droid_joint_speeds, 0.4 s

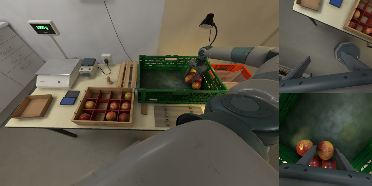R joints 65 88 -89 85 -89 66 86, 420 -720 69, 0 0 -100, 100 0 0, 76. L joints 93 88 -69 133 107 -108 48, 353 451 349, 0 0 -100, 0 -100 0, 128. Torso joints 708. Base. Head -29 55. Camera 116 -36 683, 51 -28 -82, -48 -88 0

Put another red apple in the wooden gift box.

[0.00, 0.00, 0.00, -0.01, 0.00, 0.00, -0.01, 0.49, 0.00, 0.00, 0.00, 0.00, 0.00, 0.00, 0.00, 0.00, 0.000, 0.000, 0.000, 0.000, 0.00, 0.00]
